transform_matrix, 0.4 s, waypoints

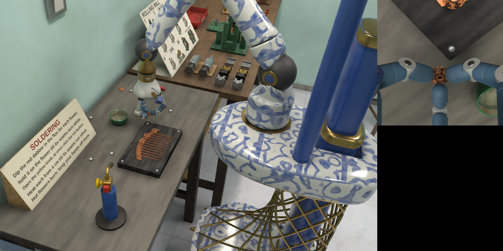R 466 10 41, -1 0 -100, 95 31 -1, 16, tips 0 -17 132, 13 8 132, -13 7 132. Base. Camera 59 994 821, 20 -77 -61, -95 -30 6
matrix: -0.308 0.951 -0.014 0.466 0.951 0.308 -0.001 0.010 0.004 -0.014 -1.000 0.041; gripper: 0.016; thumb: 0.000 -0.017 0.132; index: 0.013 0.008 0.132; middle: -0.013 0.007 0.132
base: 0.000 0.000 0.000

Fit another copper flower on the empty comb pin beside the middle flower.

matrix: -0.373 0.928 -0.012 0.443 0.928 0.373 -0.005 0.125 0.000 -0.013 -1.000 0.055; gripper: 0.001; thumb: 0.000 -0.015 0.131; index: 0.010 0.004 0.129; middle: -0.010 0.006 0.130
